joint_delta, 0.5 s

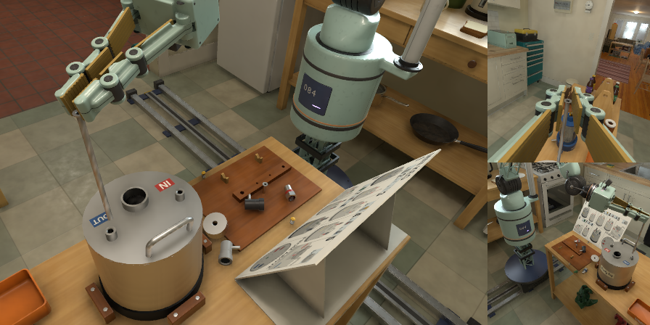R joints -7 30 119 -23 -46 12, 973 205 471, 89 39 -25, 40 -92 0, 13. Torso joints 148. Camera 1094 581 720, -54 -49 -69, -73 68 9

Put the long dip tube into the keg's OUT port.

R501512501500482497487
